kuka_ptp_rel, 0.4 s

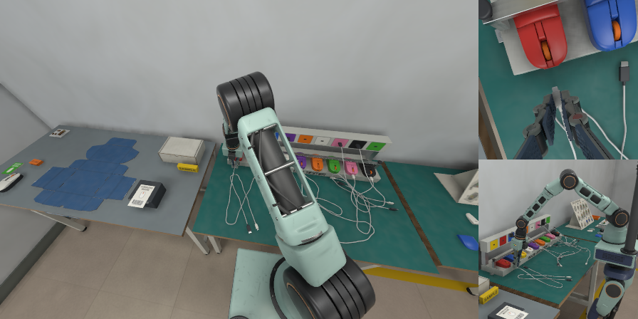R joints -37 52 -13 92 11 30 22, 547 250 74, 14 -1 -99, -3 -100 0, 11. Torso joints 438. Base. Camera -3 147 771, 64 9 -76, 14 -99 0

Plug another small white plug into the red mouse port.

PTP_REL {A1 0.20, A2 1.22, A3 -0.01, A4 -1.31, A5 0.02, A6 -0.13, A7 -0.04}
GRIP(0.0)
